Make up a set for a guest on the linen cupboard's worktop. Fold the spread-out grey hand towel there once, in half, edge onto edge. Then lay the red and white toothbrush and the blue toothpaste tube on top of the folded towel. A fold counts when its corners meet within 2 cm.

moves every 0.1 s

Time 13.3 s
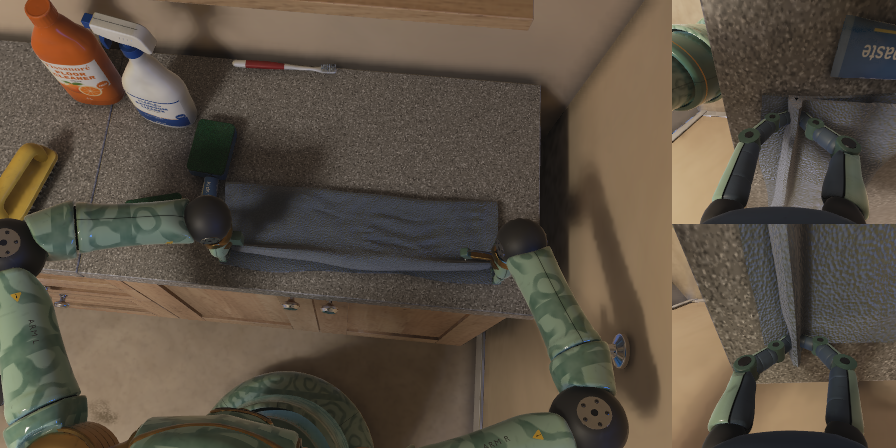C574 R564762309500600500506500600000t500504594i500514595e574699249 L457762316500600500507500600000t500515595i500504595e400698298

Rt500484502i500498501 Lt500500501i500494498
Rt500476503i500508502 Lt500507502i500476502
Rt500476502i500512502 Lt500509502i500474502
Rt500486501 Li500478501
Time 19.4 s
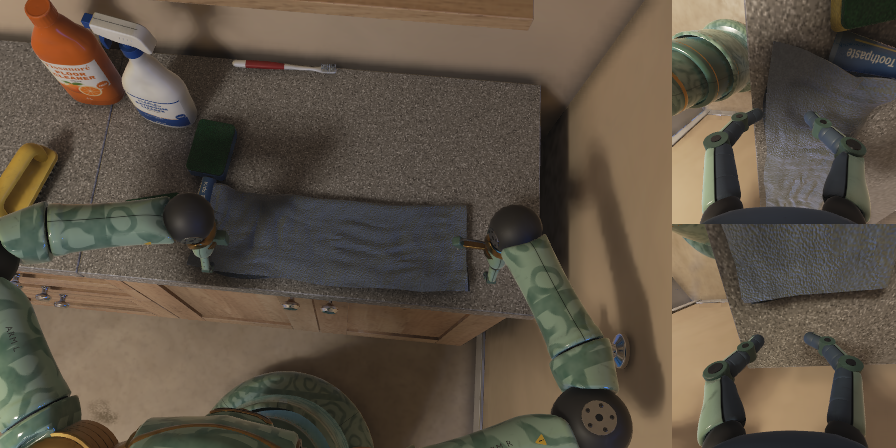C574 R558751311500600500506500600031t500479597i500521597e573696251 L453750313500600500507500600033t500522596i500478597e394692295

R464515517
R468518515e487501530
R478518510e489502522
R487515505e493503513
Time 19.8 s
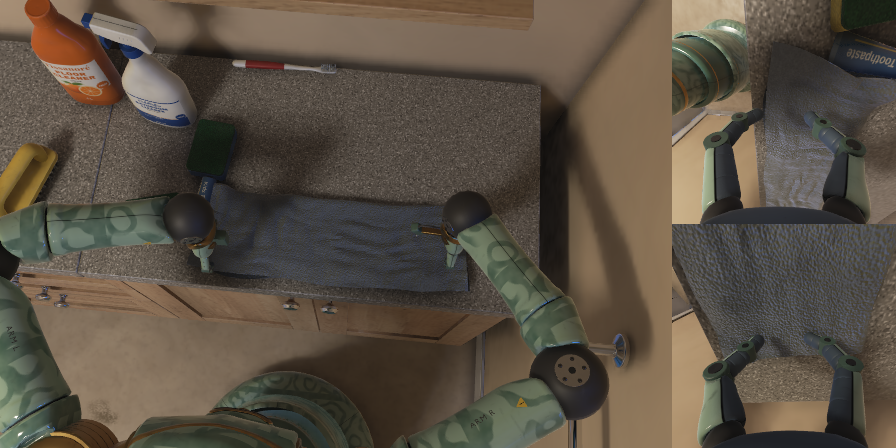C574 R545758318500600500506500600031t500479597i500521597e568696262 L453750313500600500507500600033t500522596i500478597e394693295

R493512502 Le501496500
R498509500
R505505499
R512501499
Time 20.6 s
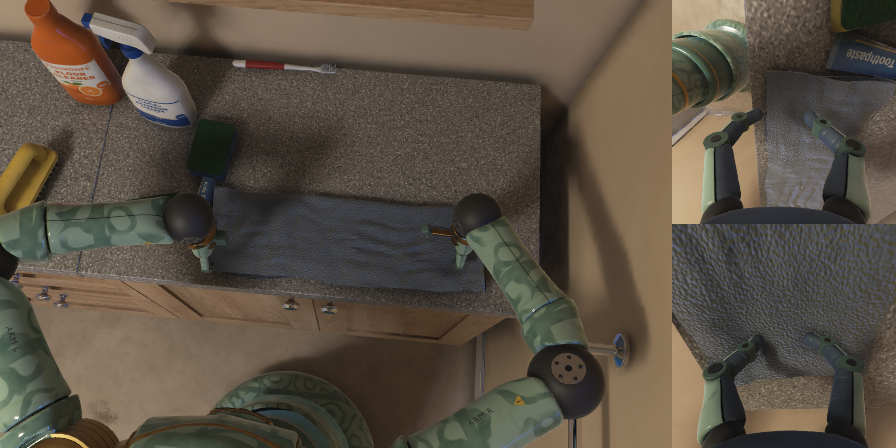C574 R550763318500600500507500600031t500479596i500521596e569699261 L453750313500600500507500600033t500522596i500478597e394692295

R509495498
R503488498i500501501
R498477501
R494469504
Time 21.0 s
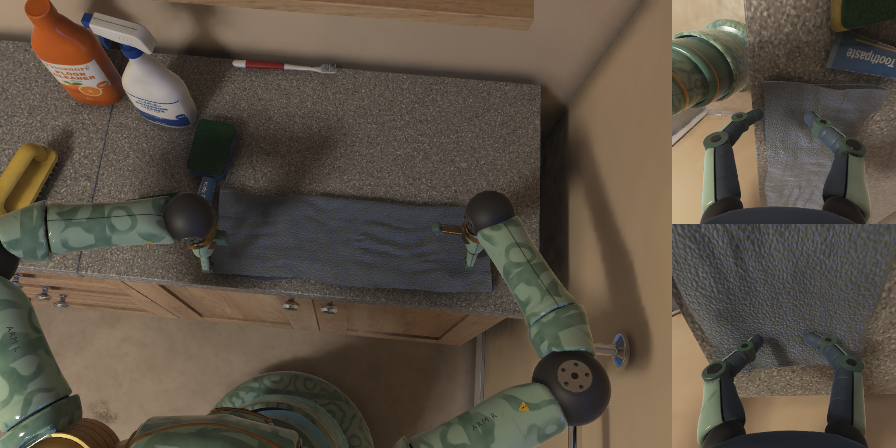C574 R554758319500600500507500600033t500478596i500522597e570697259 L453750313500600500507500600033t500522596i500478597e394692295

R487469509i500499500e493487511
R482473514e490486515
R486484510
R494494503
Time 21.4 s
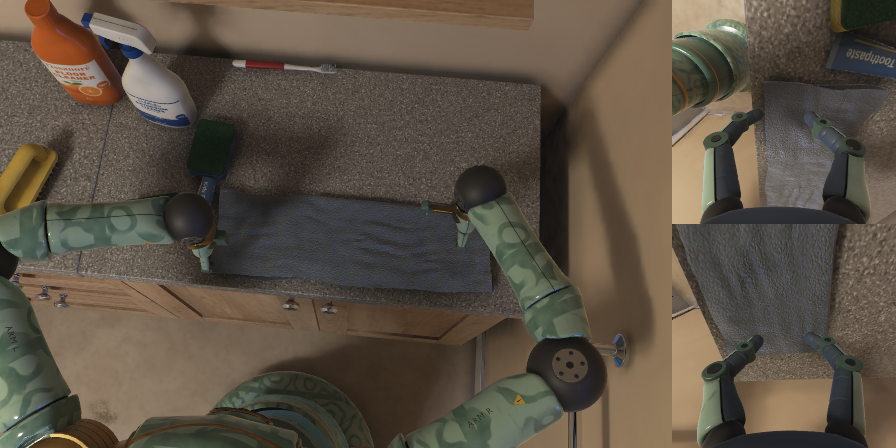C574 R548747323500600500506500600033t500478596i500521597e567693264 L453750313500600500507500600033t500522596i500478597e395691295

hold
hold
hold
hold
R494499502501502502500 L503497510504506503500
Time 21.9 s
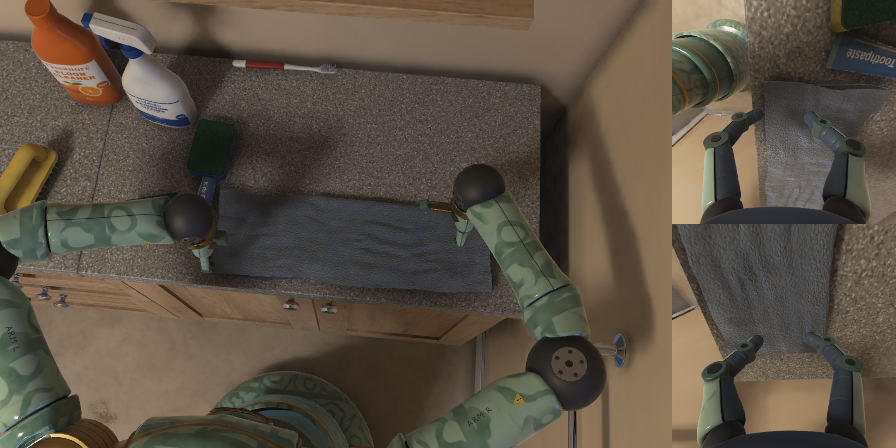C574 R548747323500600500506500600033t500478596i500521597e567693264 L453750313500600500507500600033t500522596i500478597e395691295

R489499506501503504500 L507494521508513506500
R484499510502504506500 L510492531511519508500
R481499512502506507500 L512492536513523509500
R479499513503507508500 L512493539514524510500
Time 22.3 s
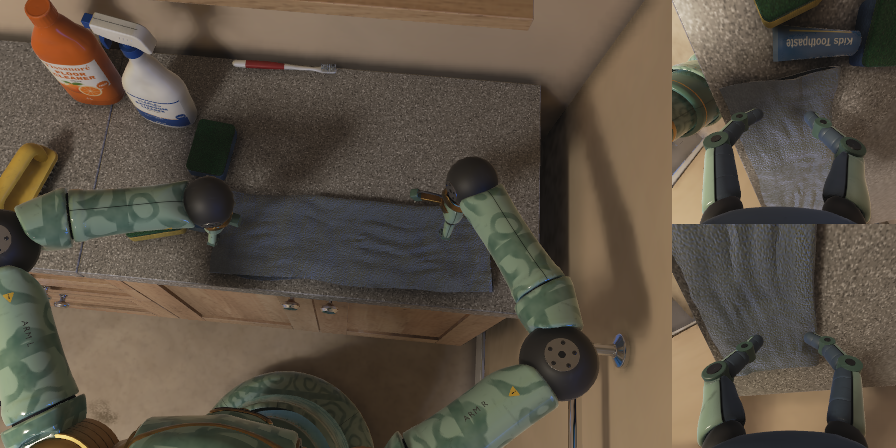C574 R542747327492600502513499599033t500478596i500521597e565693267 L457748326491598515533488594033t500522596i500478597e403689298

R477498513503506509500 L511495541514525511500
R477498513503506509500 L509496541514525511500
R477499514503507508500 L508498541514525511500
R476499514502507508500 L508500541514525510500
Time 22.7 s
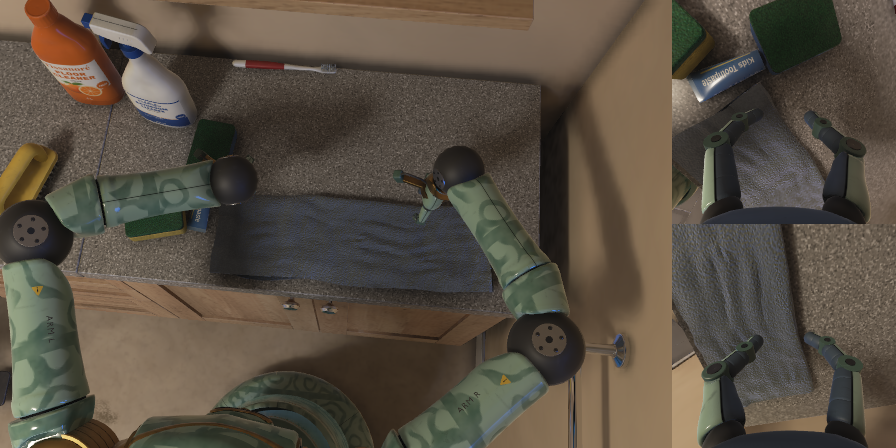C574 R532747334480598507523497597033t500478596i500521597e562695271 L461746345485591539566480572033t500522596i500478597e413689301

R477499514502507509500 L507502542514525510500
R477499514503506509500e490502511 L506503542514525511500
R477499514503506509500 L506504541515525511500
R477498514503507508500 L505505541515525510500
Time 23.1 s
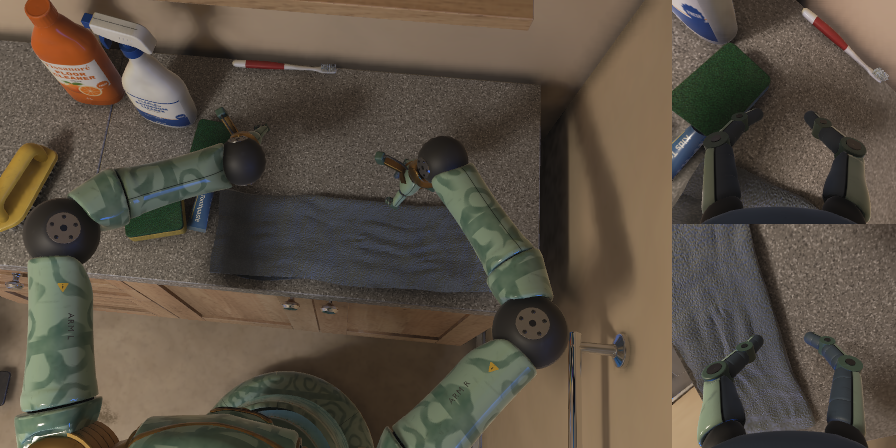C574 R522747340468594513532498595033t500478596i500521597e558696276 L464747363490578562590481539033t500522596i500478597e419692302

R477498513503507508500 L504506542514525510500
R478499512503506508500 L504506542514524510500
R479499512502506508500 L504505540514524510500
R482499510502505507500 L503505534512521509500
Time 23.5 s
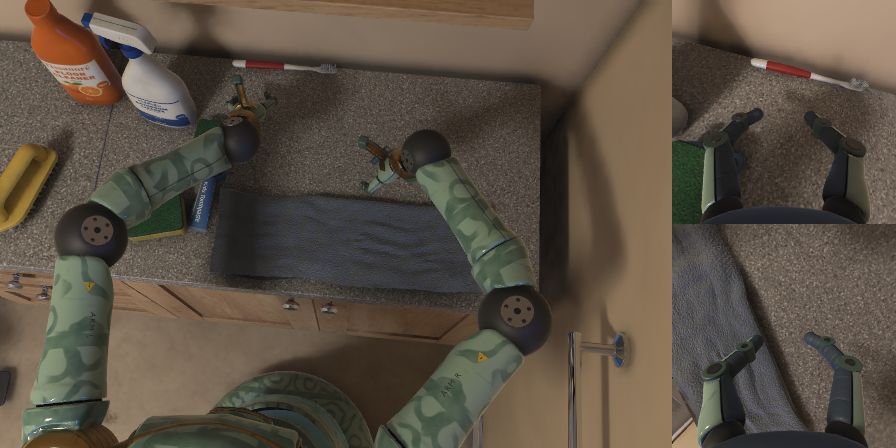C574 R513747346459589519541499591033t500478596i500521597e554698279 L466750382504564577600492501033t500522596i500478597e426700303

R486499507502504505500 L502503527509516507500
R492499503 L501501514506509504500
L499499503
R499499499500500500500
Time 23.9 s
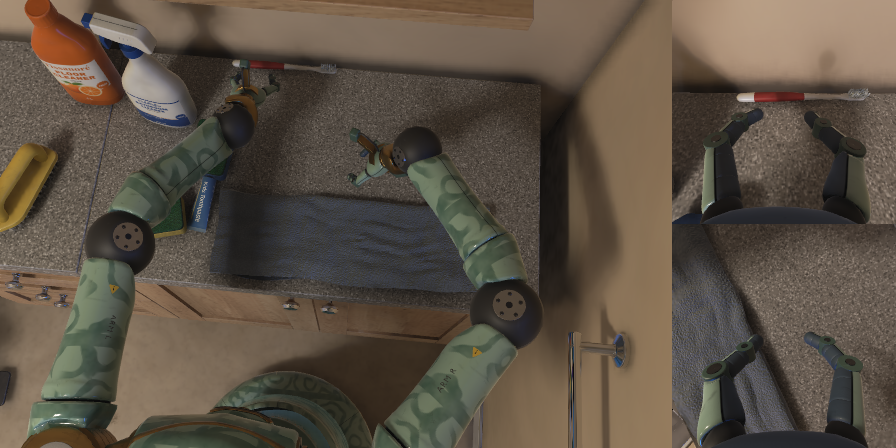C574 R509747348455587522545500589033t500478596i500521597e553699281 L467751390512557581599500485033t500522596i500478597e431706303

hold
hold
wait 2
L499498496
L498498495
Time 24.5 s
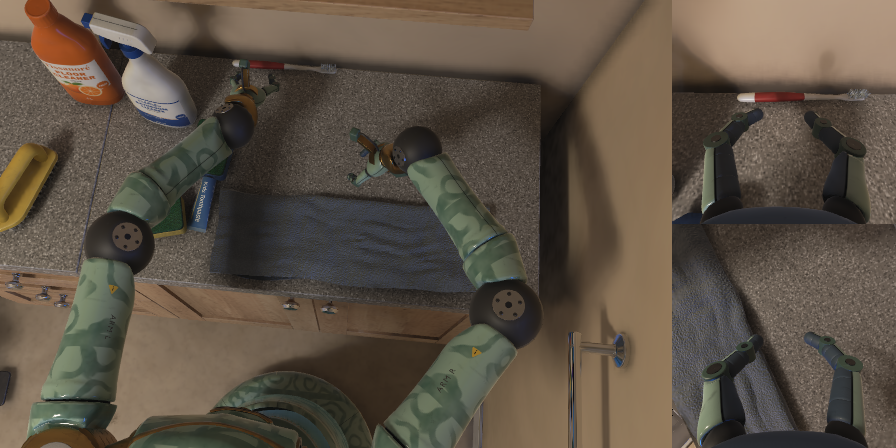C574 R509747348455587522545500589033t500478596i500521597e553699281 L467751390512557581599500485033t500522596i500478597e431706303

L498498495
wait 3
Rt500499500i500502500
Rt500491502i500509502
Rt500482502i500519501
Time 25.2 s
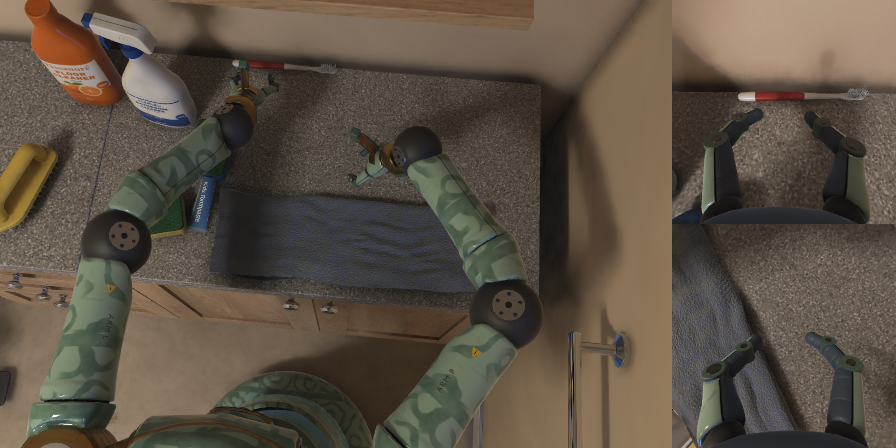C574 R509747348455587522545500589038t500475597i500524598e553699281 L467751390512557581599500486033t500522596i500478597e430705303

Rt500479500i500524499
Rt500482498i500519498
Rt500489498
hold
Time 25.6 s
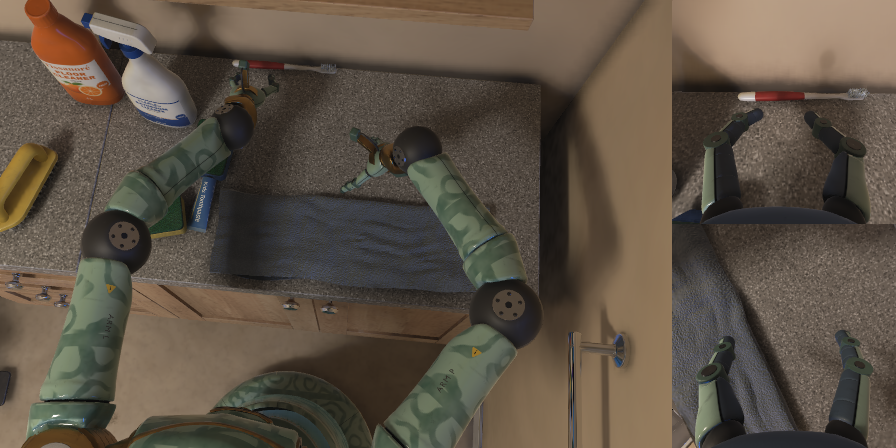C574 R509747348455587522545500589083t500452597i500548597e553699281 L467751390512557581599500486033t500522596i500478597e430705303

hold
hold
R499498498
Re498500502 L499498497e502500500
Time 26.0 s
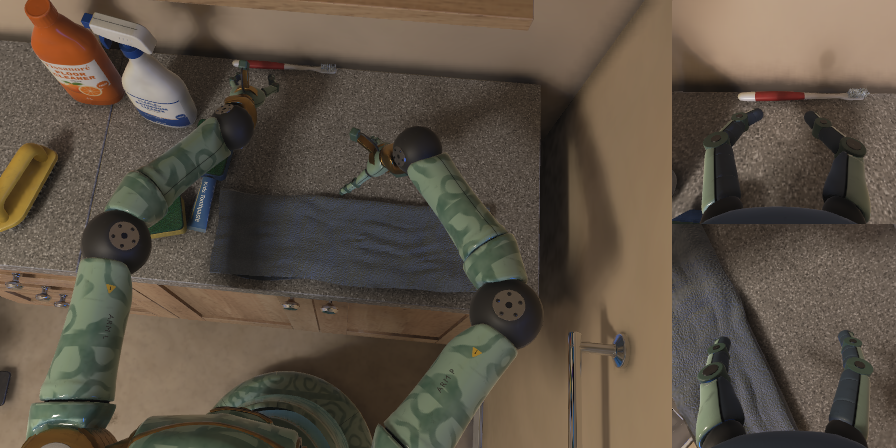C574 R509746348455587522545500589083t500450596i500549597e553699281 L467751390512557581599500486033t500522596i500478597e430705303

Le500501500
Re498504502 Le499502501
R499498499e499506502 L498498497e498503502
Re499507502 Le497505502
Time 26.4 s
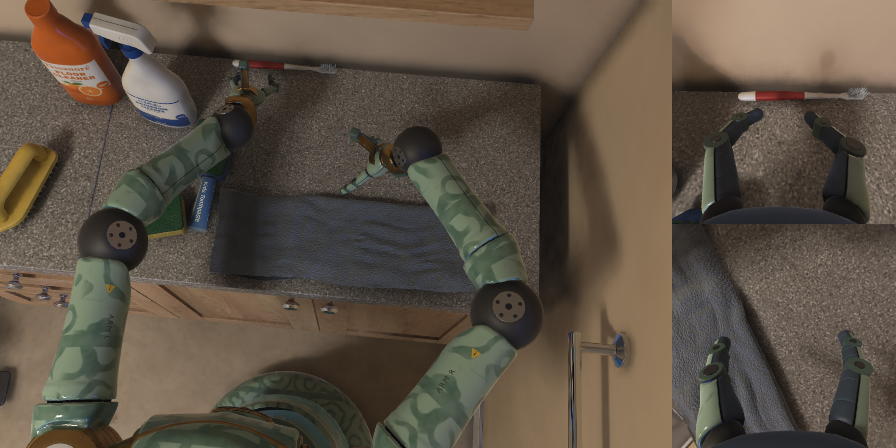C574 R509747348455587522545500589083t500450596i500549597e553700281 L467751390512557581599500486033t500522596i500478597e429705303

Re500508502 Le496506502
Re500509502 Le497506502
Re500510502 Le496507502
Re500511502 Le496508502
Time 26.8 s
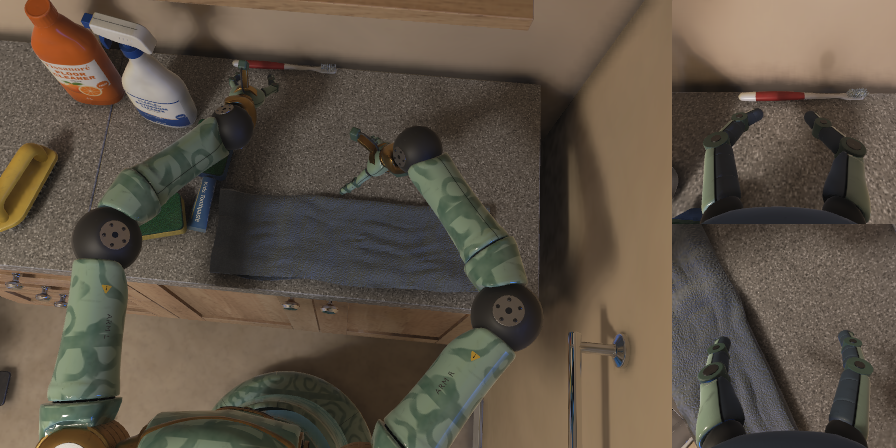C574 R509747348455587522545500589083t500450596i500549597e554704281 L467751390512557581599500486033t500522596i500478597e427707304

R499498498e500513502 Le496509502
Re500513502 Le497509502
Re499513503 L499498498e497510502
Re499514503 Le497511502
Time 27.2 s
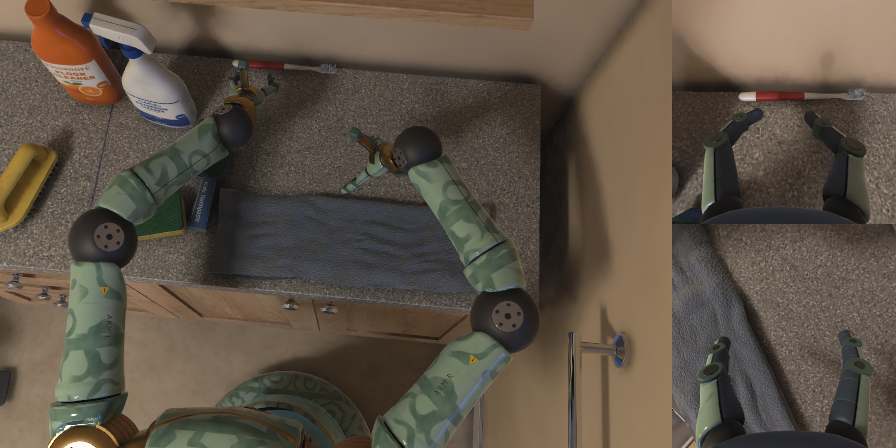C574 R509746348455587522545500590083t500450596i500549597e555709281 L467750390512557581599500486033t500522596i500478597e424710305

Re499514503 Le498511501
Re498512503 Le498510501
Re498513503 Le498511501
Re498514504 Le498513501
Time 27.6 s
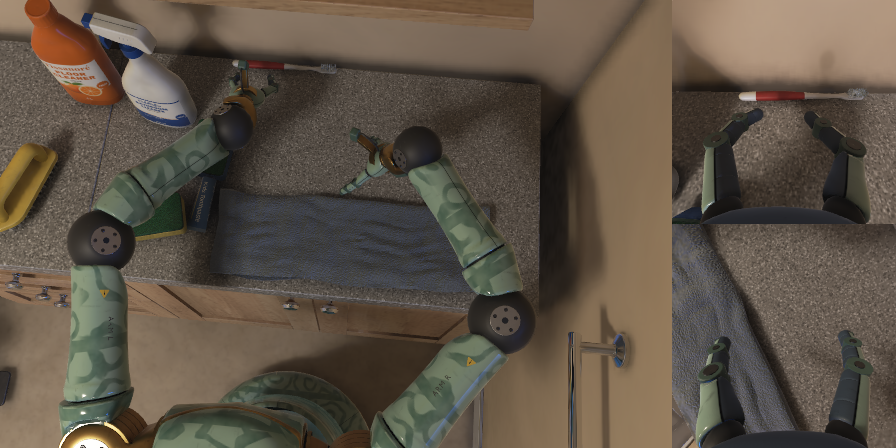C574 R509746348455587522545500589083t500450596i500549597e555714281 L467750389512557581599500485033t500522596i500478597e422713305

R499499499e498514504 Le499512501
Re497513504 Le499512501
Re497513504 Le499513501
Re497514504 L499500498e499514502
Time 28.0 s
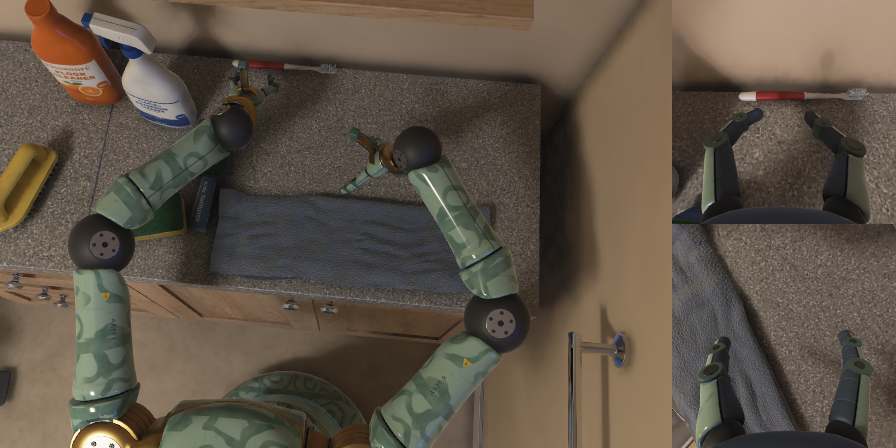C574 R509746348456587522545500590083t500450596i500549597e555719282 L467750389512557581599500486033t500522596i500478597e421718306

Re497513504 Le500513502
Re497512504 Le501512501
R499500499e496511504 Le501512501
Re497509504 L499500498e501510501
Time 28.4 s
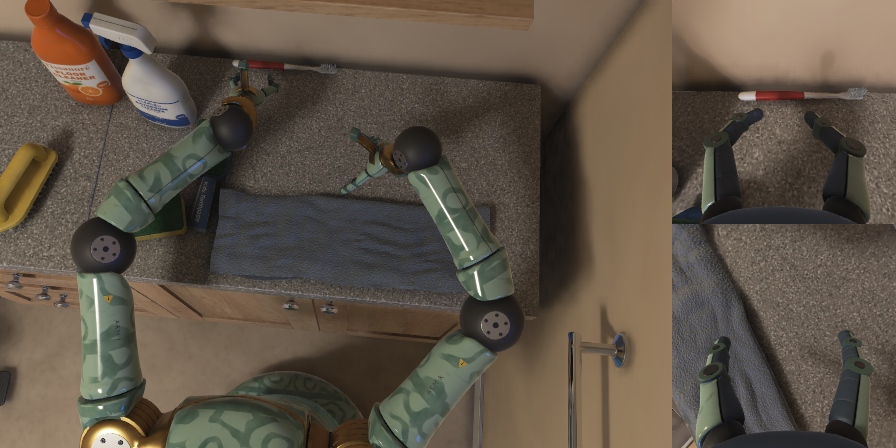C574 R509747348456587522545500589083t500450596i500549597e554724283 L467751389512557581599500486033t500522596i500478597e420722306

Re497507504 Le501508502
Re497505503 Le502507502
L499501499
hold
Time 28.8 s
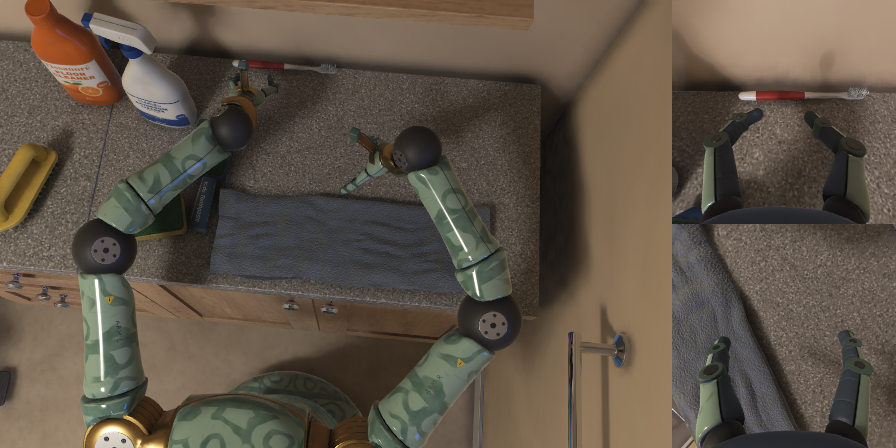C574 R509746348456587522545500589083t500450596i500549597e554726283 L467751389512557581599500486033t500522596i500478597e420724306

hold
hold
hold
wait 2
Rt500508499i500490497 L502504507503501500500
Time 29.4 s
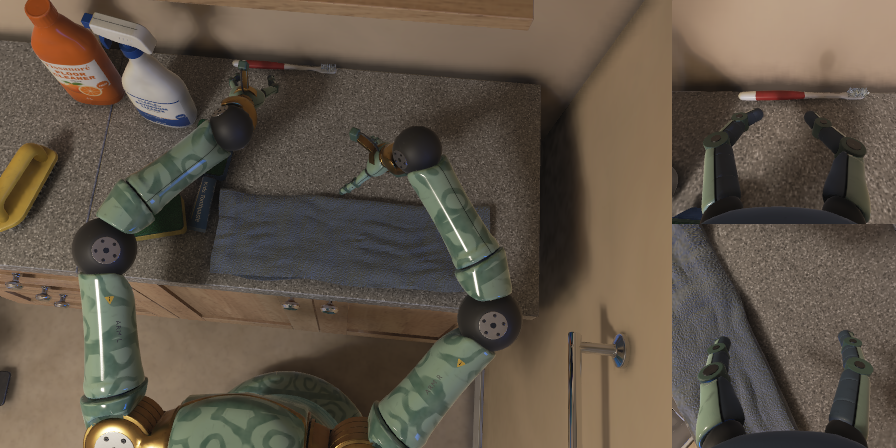C574 R509746348456587522545500589083t500451597i500548597e554726283 L467751390512557581599500485033t500522596i500478597e420724306

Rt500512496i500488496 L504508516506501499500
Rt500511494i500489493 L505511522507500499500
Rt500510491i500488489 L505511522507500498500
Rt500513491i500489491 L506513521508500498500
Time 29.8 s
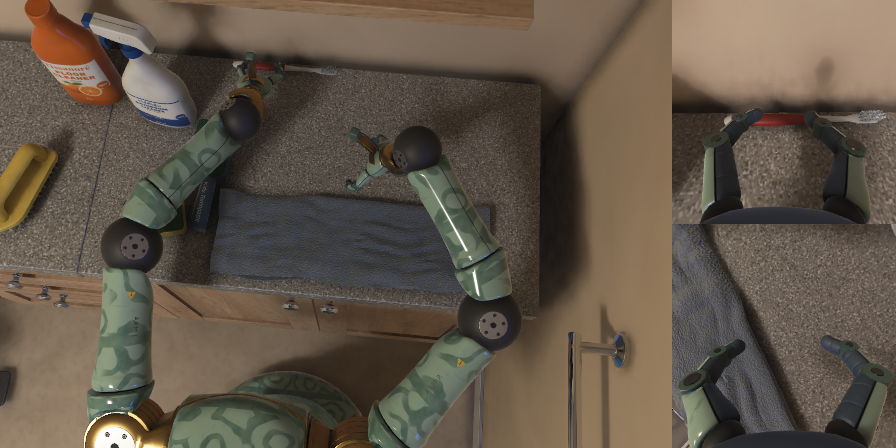C574 R509746348456587522545500589053t500466589i500530588e554726283 L469755400514548587599500485033t500522596i500478597e427731309

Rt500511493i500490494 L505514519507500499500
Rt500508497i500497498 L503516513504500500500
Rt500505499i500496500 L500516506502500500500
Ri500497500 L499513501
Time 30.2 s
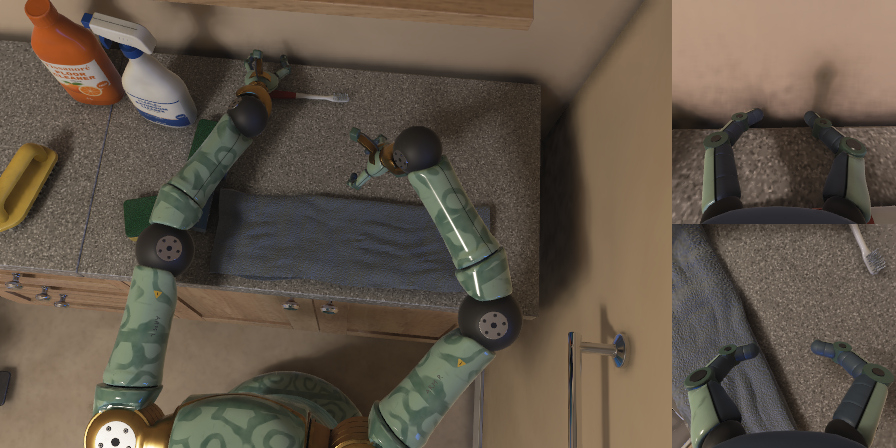C574 R509746348455587522545500590036t500477585i500524585e554726283 L470762406514543589599500485033t500522596i500478597e436740310

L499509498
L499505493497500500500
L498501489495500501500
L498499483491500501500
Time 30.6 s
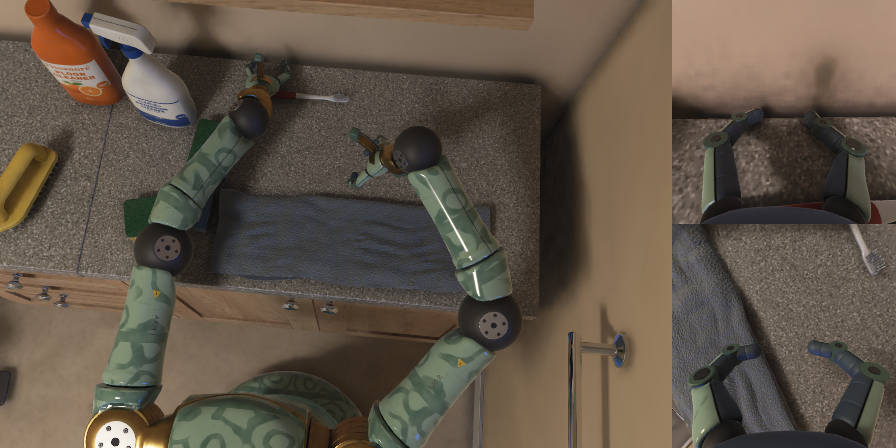C574 R509746348455587522545500590033t500478584i500522585e554726283 L471764404513547587599500485033t500522596i500478597e436741310

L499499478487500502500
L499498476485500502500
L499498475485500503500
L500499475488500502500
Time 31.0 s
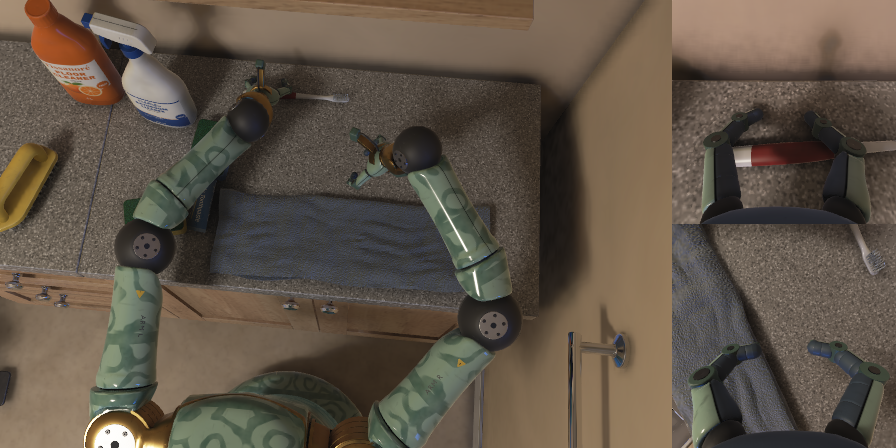C574 R509746348455587522545500589033t500478584i500522585e554726283 L471764394511565575599500485033t500522596i500478597e431735309

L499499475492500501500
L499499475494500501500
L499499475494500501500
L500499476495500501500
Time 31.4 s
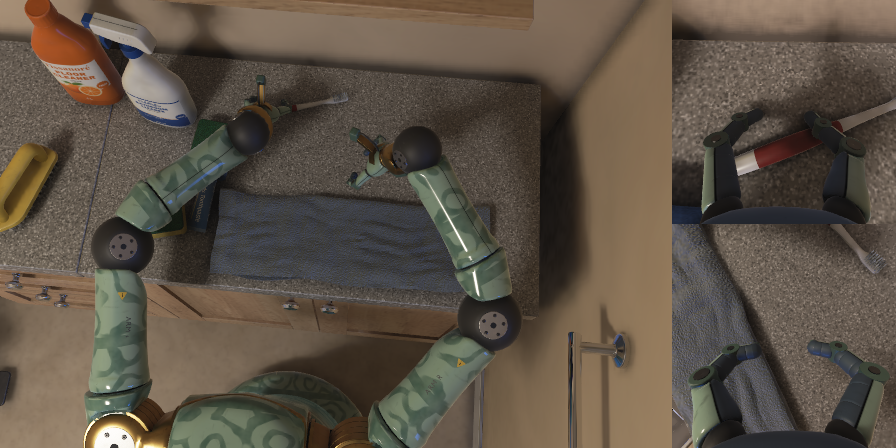C574 R509746348455587522545500590033t500478584i500522585e554726283 L471764385511572569599500485033t500522596i500478597e424730308

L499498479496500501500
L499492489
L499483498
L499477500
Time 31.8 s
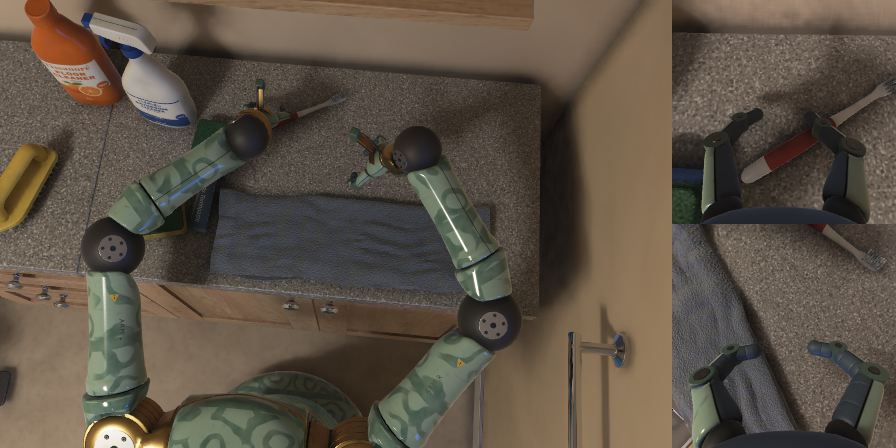C574 R509746348455587522545500589033t500478584i500522585e554726283 L471760381510574566599500485033t500522596i500478597e422727307

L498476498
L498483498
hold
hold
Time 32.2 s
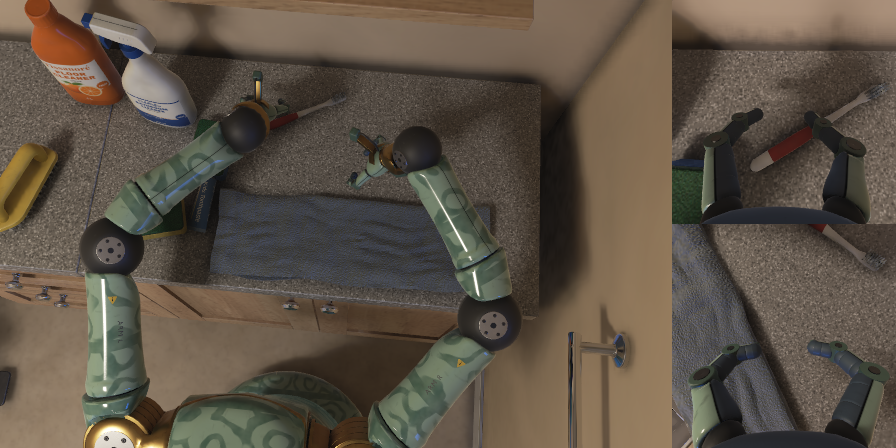C574 R509746348455587522545500590033t500478584i500522585e554726283 L471754381510574566599500485033t500522596i500478597e422724306

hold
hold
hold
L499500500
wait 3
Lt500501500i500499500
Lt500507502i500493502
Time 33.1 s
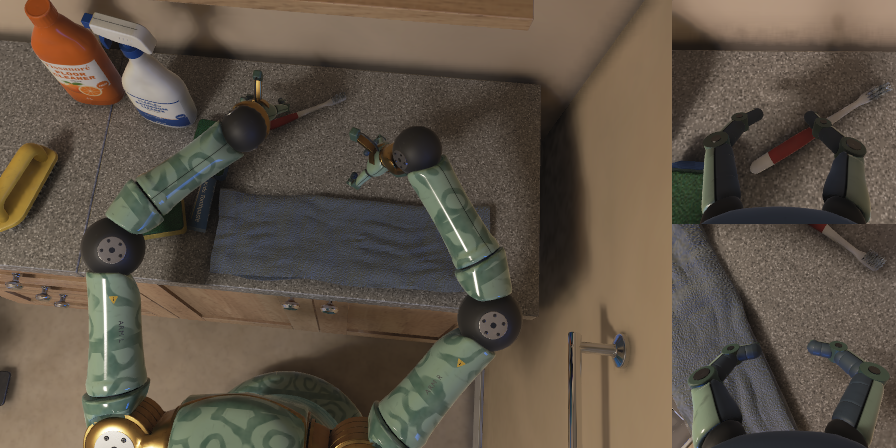C574 R509746348455587522545500590033t500478584i500522585e554726283 L471755381510574566599500485033t500522596i500478597e423724306

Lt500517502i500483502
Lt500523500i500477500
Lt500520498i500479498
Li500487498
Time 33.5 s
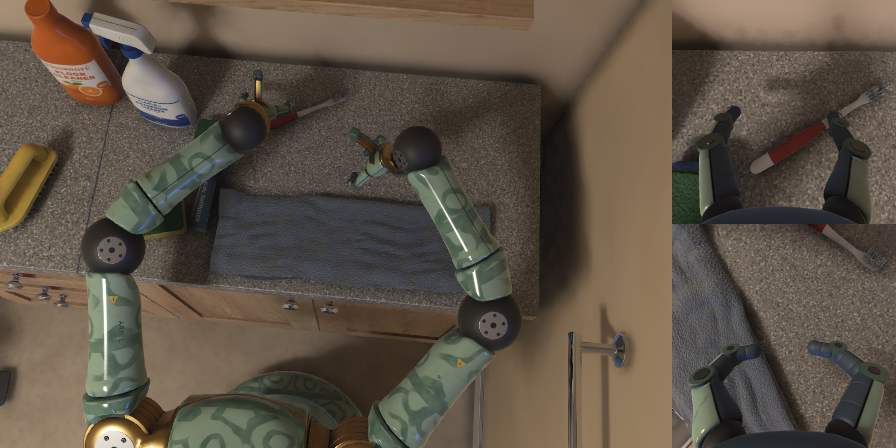C574 R509746348455587522545500589033t500478584i500522585e554726283 L471755381510574566599500485077t500545598i500456598e423724306

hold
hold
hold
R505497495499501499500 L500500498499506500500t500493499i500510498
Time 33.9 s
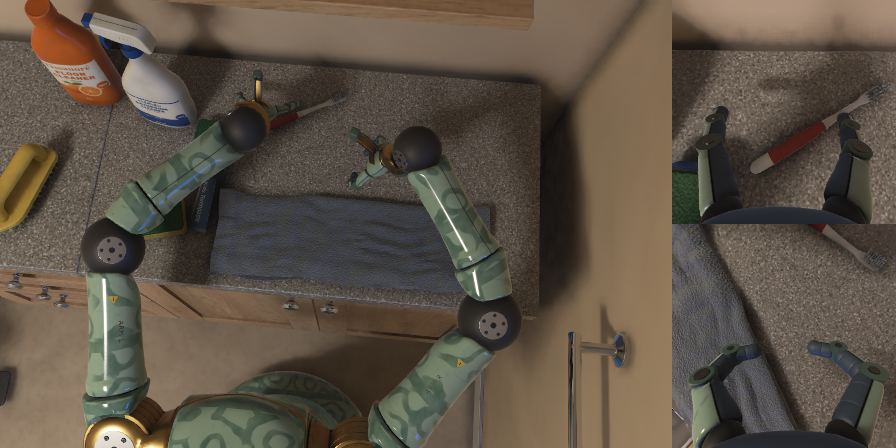C574 R509746348455587522545500589033t500478584i500522585e554726283 L471755381510574566599500485083t500549596i500450597e423724306

R512495490498502497500 L502500498499512500500t500487495i500512496
R517493487497502495500 L503500497499515500500t500488494i500511494
R519492486497502495500 L504500497499517500500t500490491i500512489
R519493486497503495500 L505501497499519501500t500487492i500511491
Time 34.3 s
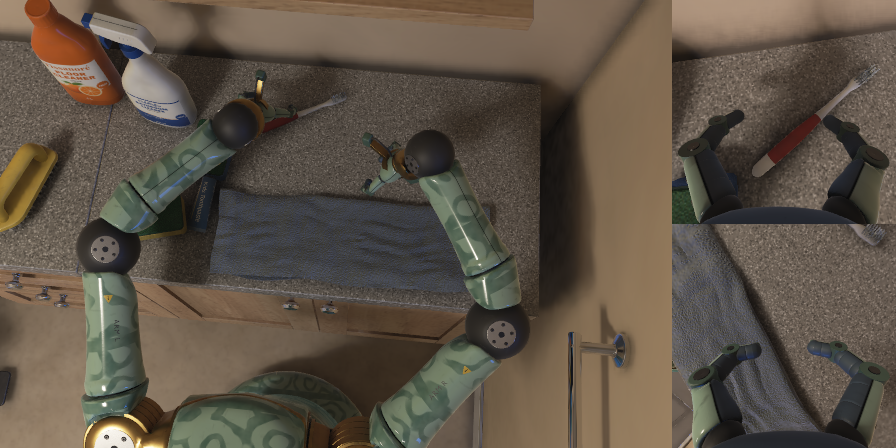C574 R516744344461590520547501588033t500478584i500522585e557725280 L473755380523576561594500465058t500535590i500466591e420727307

R519493486497503494500 L505502497499519501500t500489494i500510494
R519492486497502494500 L504502497499519501500i500510498
R519492486497502495500 L504502497499519501500t500492498i500507499
R519492487496503495500 L504502497499519500500t500494499i500506499
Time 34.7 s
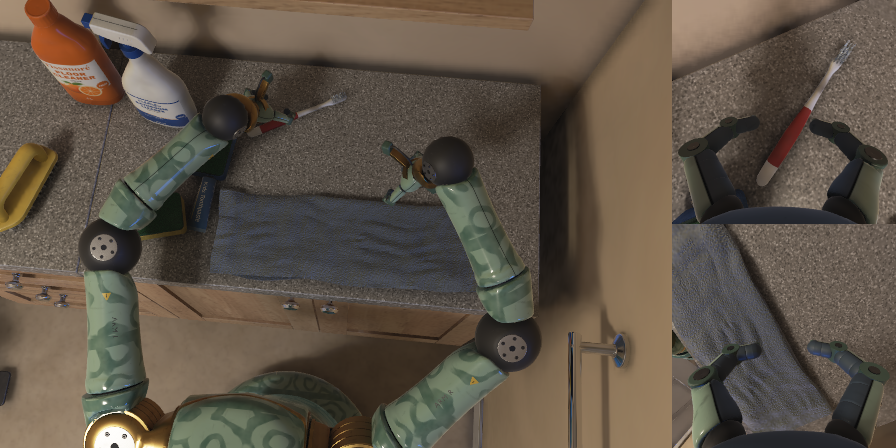C574 R524742339468593518550500587033t500478584i500522585e559724276 L475756380536577553582501443036t500524585i500477585e420731308

R519492487496503494500 L505502497499519500500
R518492486497502494500 L504502497499519501500
R519492486497502495500 L504502497500519501500i500501500
R519492486497503495500 L503503497500518501500
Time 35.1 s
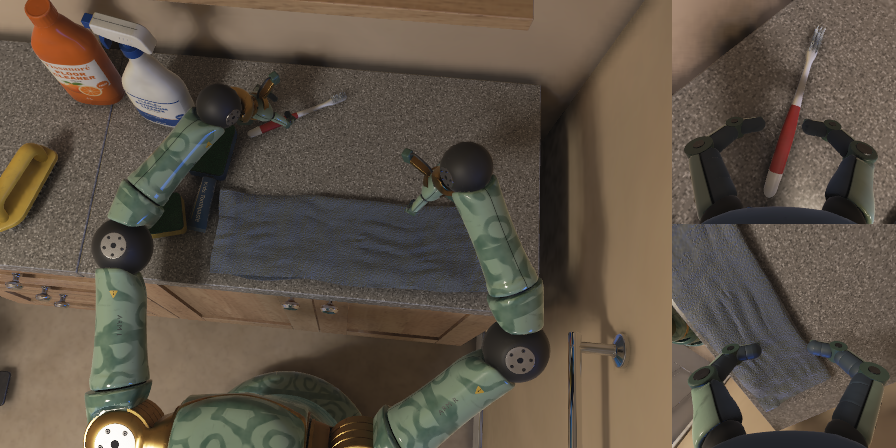C574 R534738334477596514554501584033t500478584i500522585e561722272 L478757379550578538560500420026t500518584i500482585e423734309

R518493487497503494500 L502504498499516501500
R516493488497502495500 L502502498499513501500
R513494490497502496500 L501502497500510500500
R507496493
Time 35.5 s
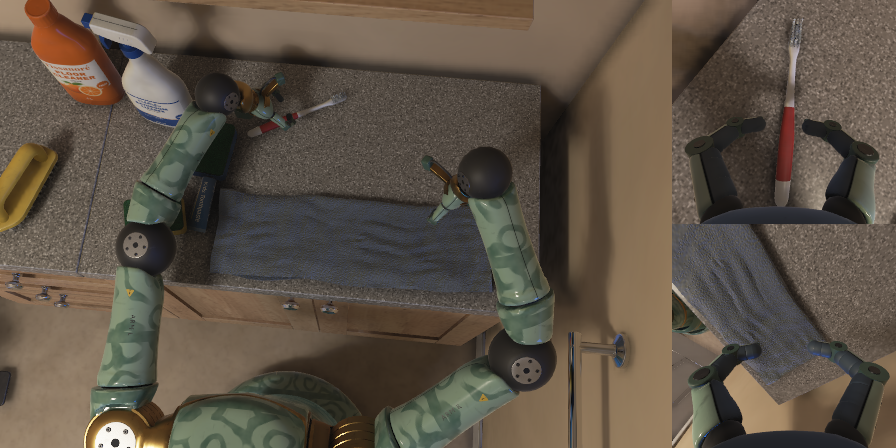C574 R541736329485598510557500582033t500478584i500522585e563722270 L479759379555579527544500410026t500518584i500482585e431736310

R501498497500500499500
L498499497500500500500
R499500499
Re497497501 L499499497
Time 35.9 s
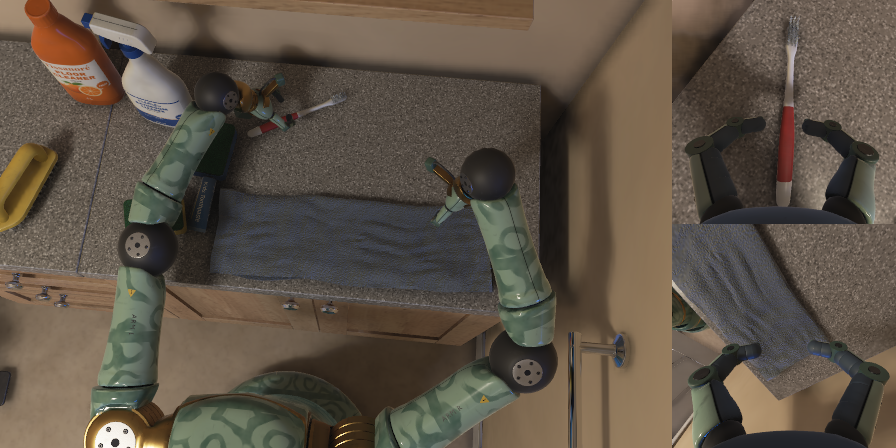C574 R542736329486598510557500582033t500478584i500522585e563722269 L479759379556579526542500409026t500518584i500482585e431736310

hold
hold
hold
hold
hold
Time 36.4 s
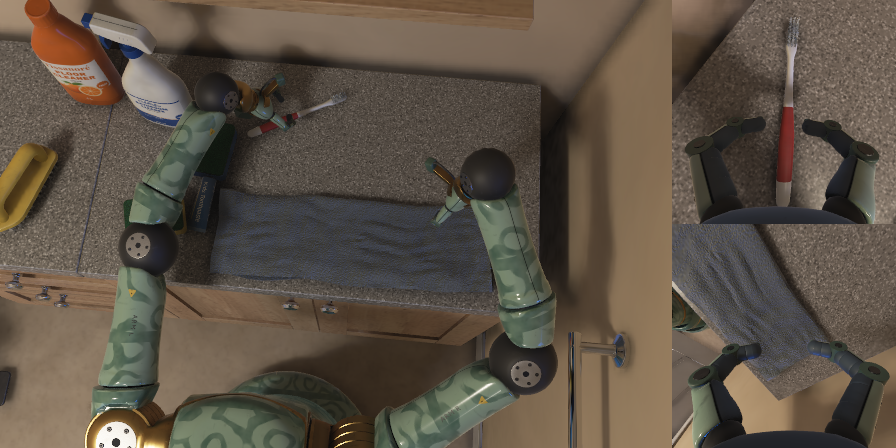C574 R542736329485598510557500582033t500478584i500522585e563721269 L479759379556579526543500410026t500518584i500482585e431737310

L498500496
hold
hold
hold
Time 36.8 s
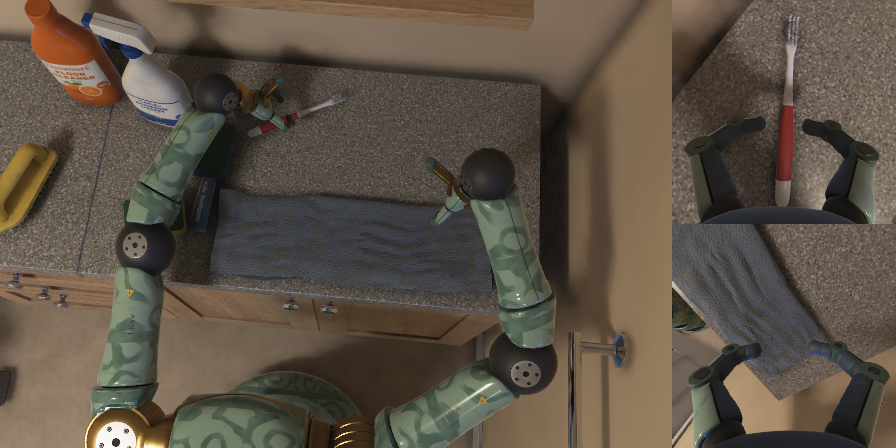C574 R542736329485598510557500582033t500478584i500522585e563721269 L479759379556579526543500410026t500518584i500482585e430737310

L499507495500501500500
L499514494
L499515495500501500500
L499513496
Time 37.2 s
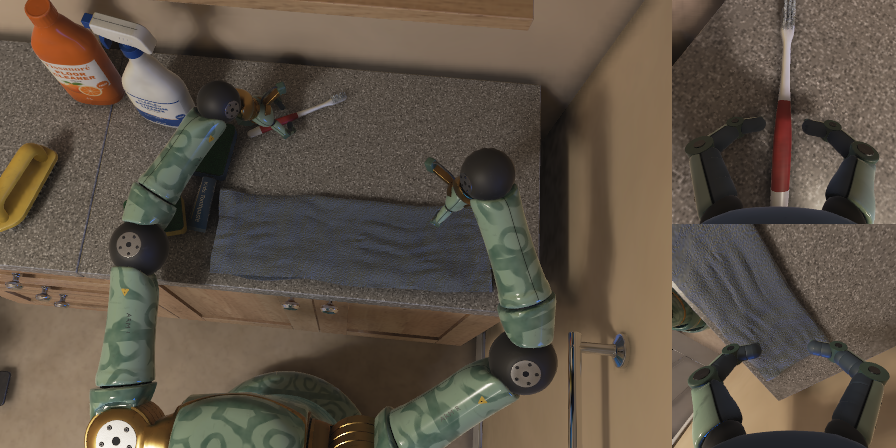C574 R542736329485598510557500582033t500478584i500522585e563721269 L480764378556579525541500409026t500518584i500482585e427739310

L499511497
L499508498
L499504498
hold
Lt500500501
hold
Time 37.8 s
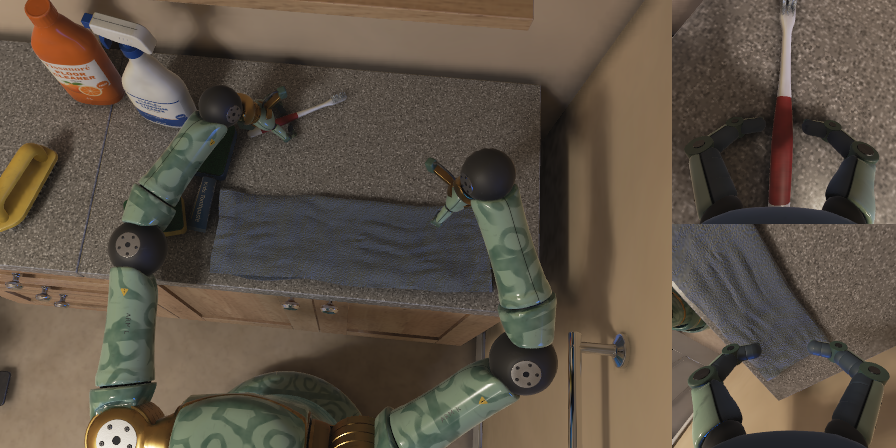C574 R542736328485598510557500582033t500478584i500522585e563721269 L480767377556579525541500409025t500518584i500482584e426741311

Lt500496501i500504501
hold
Lt500496500i500505500
Li500505500
Lt500498500i500505500
